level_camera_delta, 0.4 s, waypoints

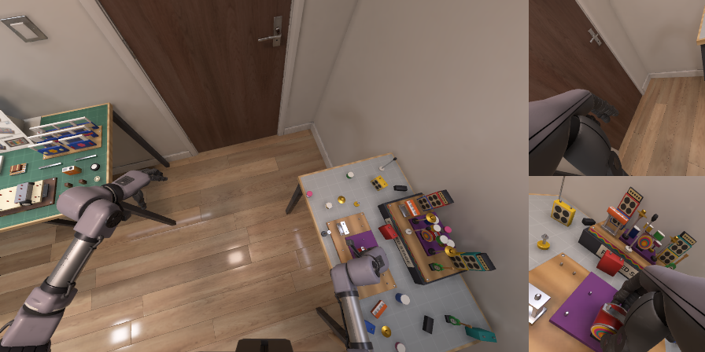R 389 840 -1, 0 100 2, 96 -1 26, 34, tips 15 21 125, 22 70 126, 5 70 125, -12 43 55, -28 40 51. L -392 677 204, 0 100 0, -38 0 -93, 96, tips 15 12 123, 26 -105 124, 5 -106 125, -16 -106 122, -40 -102 103. Base. Head 0 69. Camera 1707, 0 93 36, 100 0 0

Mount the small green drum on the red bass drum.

R500470507500499500514t500494500i501508500m500508500r500498509l500498506 Lt500500500i500500500m500500500
